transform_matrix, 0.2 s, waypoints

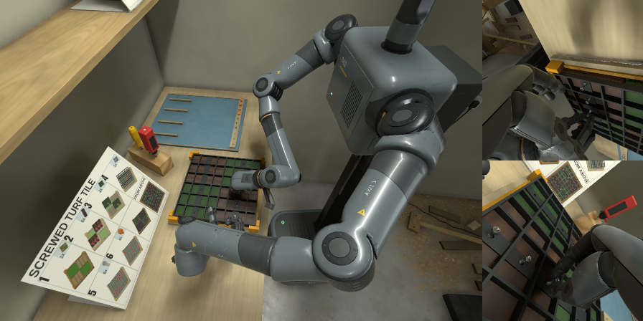R 432 53 931, 7 -32 -94, 97 -20 14, 0, tips 17 34 123, 24 55 125, 6 44 72, -13 41 64. L 486 195 997, -3 -97 -24, 76 -18 63, 94, tips 17 8 123, 29 -101 125, 6 -103 125, -13 -40 67. Base. Camera 448 561 1726, -3 -63 -77, -100 5 0
right matrix: 0.236 0.969 0.071 0.432 0.924 -0.202 -0.324 0.053 -0.299 0.142 -0.944 0.931; gripper: 0.000; thumb: 0.017 0.034 0.123; index: 0.024 0.055 0.125; middle: 0.006 0.044 0.072; ring: -0.013 0.041 0.064
left matrix: 0.650 0.760 -0.031 0.486 0.161 -0.177 -0.971 0.195 -0.743 0.626 -0.237 0.997; gripper: 0.094; thumb: 0.017 0.008 0.123; index: 0.029 -0.101 0.125; middle: 0.006 -0.103 0.125; ring: -0.013 -0.040 0.067
base: 0.000 0.000 0.000

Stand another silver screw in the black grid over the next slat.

right matrix: 0.235 0.969 0.071 0.432 0.925 -0.201 -0.322 0.052 -0.298 0.141 -0.944 0.930; thumb: 0.018 0.038 0.123; index: 0.024 0.051 0.124
left ring: -0.013 -0.041 0.067
